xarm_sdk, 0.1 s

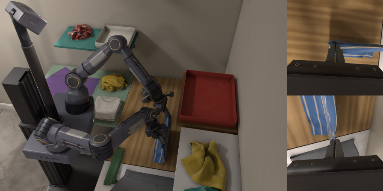R 614 -45 936, 37 -2 -93, 93 -5 37, 2. L 623 159 935, 43 -3 -90, -6 -100 0, 2. Base. Camera 681 -927 2154, -13 70 -70, 99 16 -2
right.set_servo_cartesian([613.8, -44.8, 935.5, 158.4, 0.1, 87.1])
right.set_gripper_position(19)
left.set_servo_cartesian([622.8, 158.9, 935.0, 180.0, -25.6, -3.3])
left.set_gripper_position(17)
base.move(0.0, 0.0, 0.0)

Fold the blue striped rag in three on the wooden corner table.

right.set_servo_cartesian([631.5, -46.1, 919.5, 157.5, 0.1, 87.1])
right.set_gripper_position(32)
left.set_servo_cartesian([640.9, 157.8, 919.3, 180.1, -26.6, -3.4])
left.set_gripper_position(31)
base.move(0.2, 0.0, 0.0)
